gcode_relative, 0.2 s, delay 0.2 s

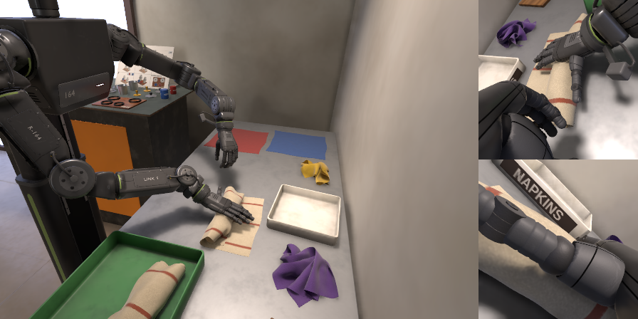R 560 0 790, 27 0 -96, 96 0 27, 81, tips 102 1 27, 22 116 86, 4 129 86, -15 120 84, -33 103 72. L 479 163 912, -26 0 -97, -69 70 19, 33, tips 13 -16 104, 18 -62 105, 3 -62 105, -11 -62 102, -23 -64 91. Base. Camera 755 -643 1383, -22 85 -48, 97 26 3

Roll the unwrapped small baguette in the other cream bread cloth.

T1 G91 G1 X0.2 Y0.3 Z4.3
